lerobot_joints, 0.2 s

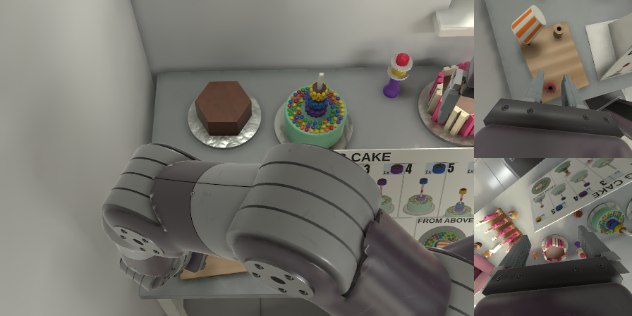R joints -20 15 27 118 0 20 53, 340 -85 307, 0 0 -100, 55 83 0, 94. L joints 50 49 61 62 80 31 13, 361 369 83, 40 -32 -86, -62 -78 0, 36. Torso joints 783. Base. Camera -1 359 1004, 47 -10 -87, -26 -97 -3
{"right_j1.pos": -20.1, "right_j2.pos": 14.9, "right_j3.pos": 27.1, "right_j4.pos": 118.0, "right_j5.pos": 0.2, "right_j6.pos": 20.1, "right_j7.pos": 53.3, "right_grip.pos": 100, "left_j1.pos": 50.0, "left_j2.pos": 49.5, "left_j3.pos": 60.9, "left_j4.pos": 62.3, "left_j5.pos": 80.0, "left_j6.pos": 31.5, "left_j7.pos": 13.4, "left_grip.pos": 38, "t1.pos": 782.6, "forward.pos": 0.0, "left.pos": 0.0, "turn_left.pos": 0.0}

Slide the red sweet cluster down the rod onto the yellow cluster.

{"right_j1.pos": -20.0, "right_j2.pos": 15.0, "right_j3.pos": 27.1, "right_j4.pos": 118.0, "right_j5.pos": 0.1, "right_j6.pos": 20.1, "right_j7.pos": 53.3, "right_grip.pos": 100, "left_j1.pos": 52.6, "left_j2.pos": 51.9, "left_j3.pos": 60.3, "left_j4.pos": 60.8, "left_j5.pos": 78.8, "left_j6.pos": 31.1, "left_j7.pos": 12.7, "left_grip.pos": 38, "t1.pos": 782.6, "forward.pos": 0.0, "left.pos": -0.2, "turn_left.pos": 0.0}
